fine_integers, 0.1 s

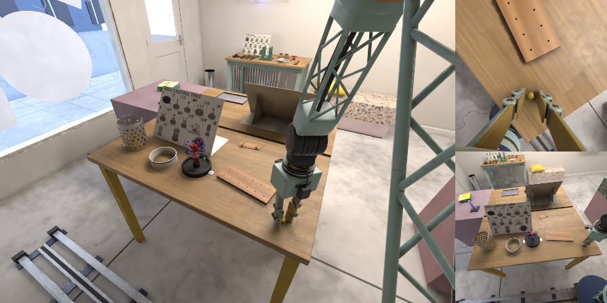R 514 17 26, 0 0 -100, 33 -95 0, 34. Base. Camera 67 212 651, 80 1 -59, 2 -100 0
51392,1670,2558,-30984,-5192,52,3417,0,0,0

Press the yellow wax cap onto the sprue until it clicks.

51386,1670,2623,-30987,-5192,26,21,6,12,-1
